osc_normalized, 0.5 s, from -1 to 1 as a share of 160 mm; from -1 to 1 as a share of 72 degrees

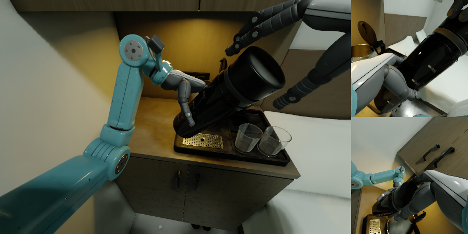R 379 -82 353, 36 44 -82, 44 70 56, 94, tips 15 -7 124, 22 102 125, 4 101 125. L 428 -18 223, -63 -47 -62, -68 72 15, 70, tips 10 -6 124, 21 -90 126, 4 -91 125. Camera 165 13 430, 77 12 -63, 16 -99 0

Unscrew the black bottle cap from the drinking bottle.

[0.005, 0.005, 0.000, 0.282, 0.344, -0.631, -0.86, 0.000, 0.013, 0.000, 0.001, -0.029, 0.003, 0.000, -0.019, 0.001, 0.012, -0.015, -0.003, -0.085, -0.108, 0.198, -0.16, 0.000, 0.000, 0.000, 0.000, 0.000, 0.000, 0.000, 0.000, 0.000]
